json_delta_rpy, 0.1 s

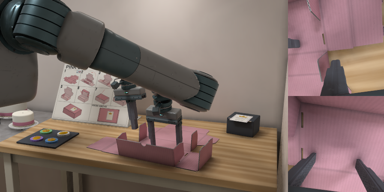R 657 -115 16, 17 4 -99, -24 97 0, 99. L 674 70 60, 5 -15 -99, -25 96 -15, 0. Base. Camera -368 -933 529, 72 66 -23, 67 -74 0

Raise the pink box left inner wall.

{"right": {"grip": 0.78}, "left": {"position": {"x": -18.0, "y": 14.2, "z": -0.9}, "rotation": {"roll": 0.9, "pitch": 0.1, "yaw": 0.0}}}
